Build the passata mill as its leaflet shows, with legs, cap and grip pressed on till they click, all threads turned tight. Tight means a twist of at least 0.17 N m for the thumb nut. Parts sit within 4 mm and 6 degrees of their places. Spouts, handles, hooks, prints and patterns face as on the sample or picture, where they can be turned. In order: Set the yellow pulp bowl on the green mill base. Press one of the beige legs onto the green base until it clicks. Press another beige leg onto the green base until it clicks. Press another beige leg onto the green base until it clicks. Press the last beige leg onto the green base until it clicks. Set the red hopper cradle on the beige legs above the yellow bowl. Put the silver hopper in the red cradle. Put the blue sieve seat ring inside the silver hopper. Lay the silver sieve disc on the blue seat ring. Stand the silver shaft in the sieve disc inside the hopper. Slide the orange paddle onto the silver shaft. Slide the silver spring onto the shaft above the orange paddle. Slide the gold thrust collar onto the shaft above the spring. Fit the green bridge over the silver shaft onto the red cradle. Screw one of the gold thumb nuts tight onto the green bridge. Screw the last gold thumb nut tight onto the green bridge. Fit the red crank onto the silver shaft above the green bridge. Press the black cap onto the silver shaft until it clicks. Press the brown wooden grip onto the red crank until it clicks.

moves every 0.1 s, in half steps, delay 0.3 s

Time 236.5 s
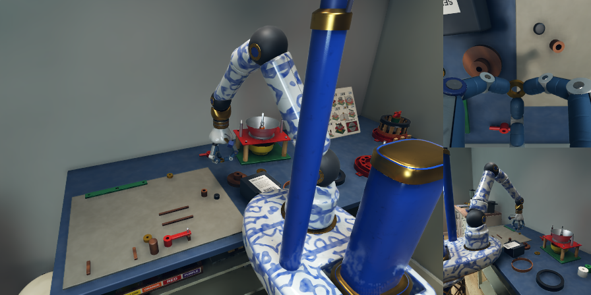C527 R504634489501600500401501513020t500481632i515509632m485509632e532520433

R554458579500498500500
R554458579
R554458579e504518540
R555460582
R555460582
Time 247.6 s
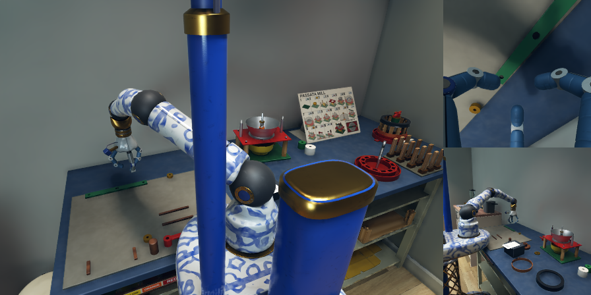C527 R406647489500600499449501586047t500469632i527516632m473516632e452560427

R488512494
hold
hold
hold
hold
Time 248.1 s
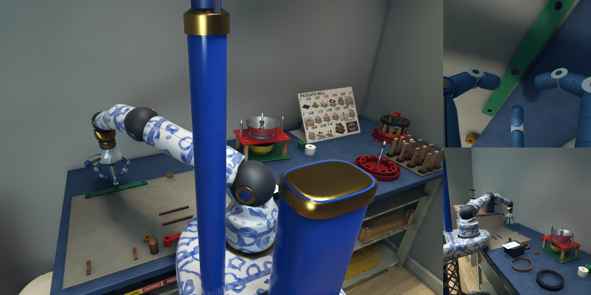C527 R394655483500600500459500591047t500469632i527516632m473516632e448570426

hold
R500498500
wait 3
R500512504501502498500
R499528506503504499500
R498540504
R500544500500500500500
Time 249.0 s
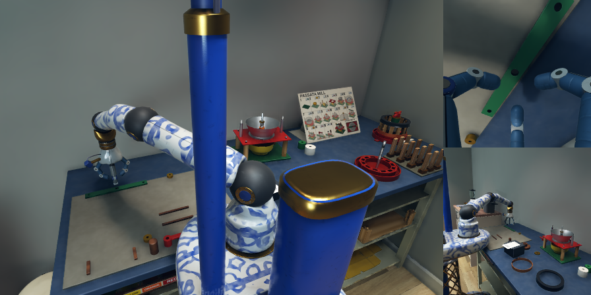C527 R394655483500600500459500591047t500469632i527516632m473516632e448570426

R500536500
R500522500
R501516498
R500510500
R500506500
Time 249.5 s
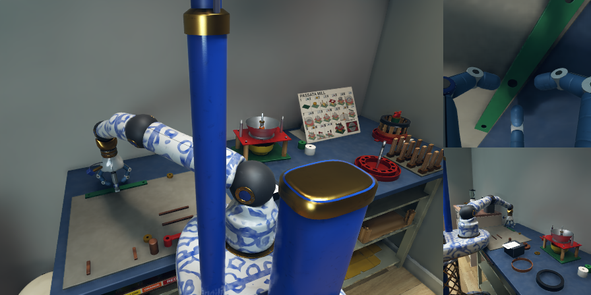C527 R394664484501600500460500592047t500469632i527516632m473516632e447576428

hold
hold
hold
Rt500504500i496498500m504497500
hold
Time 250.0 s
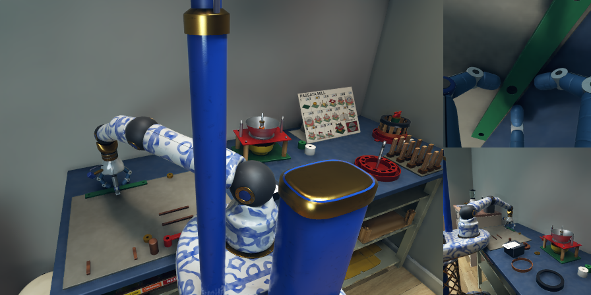C527 R394667484501600501460500592047t500469632i527516632m473516632e447578428

hold
Rt500505500i496498500m504498500
Rt500505500i496498500m504498500
Rt500500501i496498500m504498500
Rt500499500i496497500m504497500
Ri496497500m505497500
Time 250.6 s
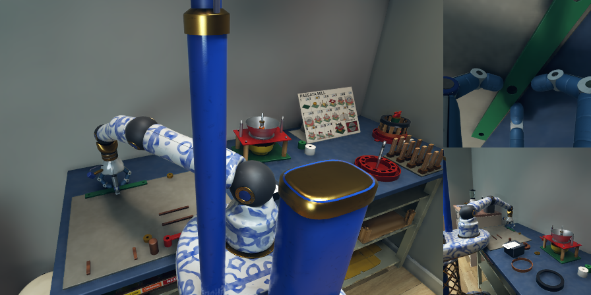C527 R394667484501600501460500592038t500473632i523514632m476513633e447578428

Ri496497500
Ri496497500m505497500
Ri496497500m505496500
Ri496497499m505496499
Ri495496500m501499499
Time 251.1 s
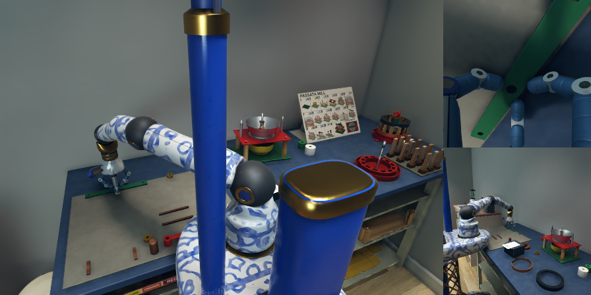C527 R394667484501600501460500592032t500472633i519512633m481512633e447578428

Ri495496499
hold
Rt500496500i495496499
Ri495495499
hold
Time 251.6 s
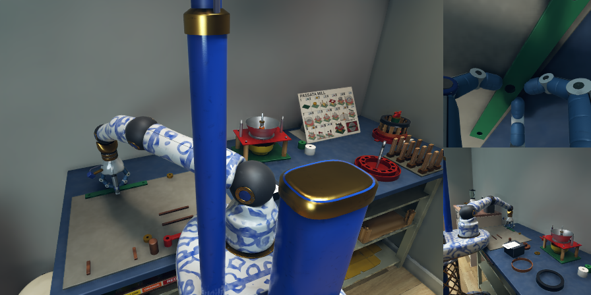C527 R394667484501600501460500592027t500471633i514510634m484510633e447578428

Ri495496499
Ri495496499
Ri495496499
Ri495496499
Rt500504499i496496496m504497497
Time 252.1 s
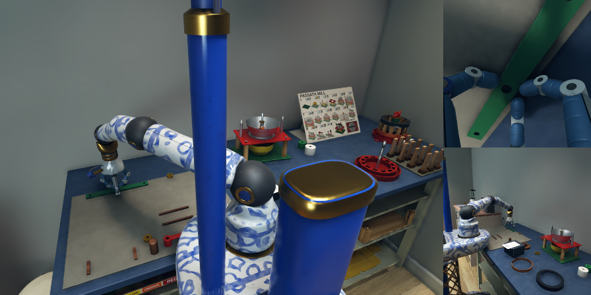C527 R394667484501600501460500592026t500467633i509506634m484510633e447578428

Rt500508497i492494492m509494494
Rt500511496i490493489m512493492
Rm509495494
Rt500510495i492491491m506496496
Rt500510496i492491492
